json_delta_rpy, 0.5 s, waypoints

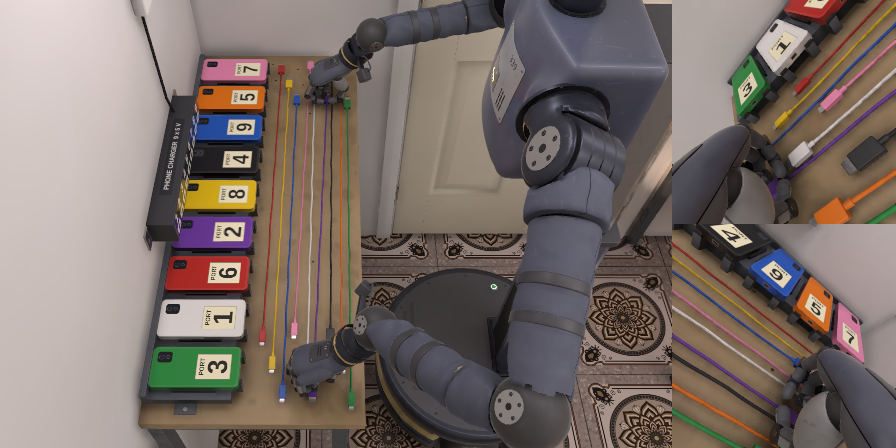R 426 -357 7, 0 0 -100, 100 3 0, 1, tips 17 35 106, 19 59 108, 6 43 74, -10 40 66, -22 39 60. L 421 351 0, 0 16 -99, -100 1 0, 0, tips 18 -37 104, 19 -55 106, 6 -43 73, -10 -40 65, -22 -39 59. Base. Camera 368 805 1144, 2 -58 -82, -100 -3 0

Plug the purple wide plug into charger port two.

{"right": {"position": {"x": 0.0, "y": -0.7, "z": -11.3}, "thumb": {"thumb_x": 0.0, "thumb_y": -0.2, "thumb_z": 0.1}, "index": {"index_x": -0.1, "index_y": 0.2, "index_z": 0.1}, "middle": {"middle_x": 0.0, "middle_y": 0.0, "middle_z": 0.1}, "ring": {"ring_x": 0.0, "ring_y": 0.0, "ring_z": 0.1}, "little": {"little_x": 0.2, "little_y": 0.0, "little_z": 0.1}}, "left": {"position": {"x": -0.8, "y": 0.2, "z": -3.6}, "grip": 0.01, "thumb": {"thumb_x": -0.2, "thumb_y": 1.6, "thumb_z": 2.0}, "index": {"index_x": -1.0, "index_y": -4.0, "index_z": 1.9}, "middle": {"middle_x": 0.0, "middle_y": 0.0, "middle_z": 1.2}, "ring": {"ring_x": 0.0, "ring_y": 0.0, "ring_z": 1.2}, "little": {"little_x": 0.3, "little_y": 0.0, "little_z": 1.2}}}
